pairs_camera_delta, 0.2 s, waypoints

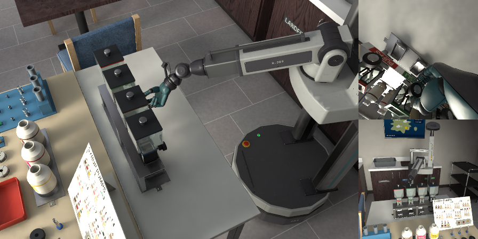R -166 -82 1505, -90 36 -26, 2 61 79, 29, tips 15 25 122, 24 70 123, 6 69 123, -8 29 64, -17 31 56. Base. Camera 1322, -1 -60 -80

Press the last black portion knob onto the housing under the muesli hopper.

position x=-7 y=+3 z=-2 grip=-15 thumb thumb_x=+1 thumb_y=+19 thumb_z=-6 index index_x=-2 index_y=-11 index_z=-2 middle middle_x=+0 middle_y=-10 middle_z=-3 ring ring_x=+0 ring_y=-1 ring_z=-1 little little_x=+1 little_y=+0 little_z=+0 | base forward=+0 left=+0 turn_left=+0.0
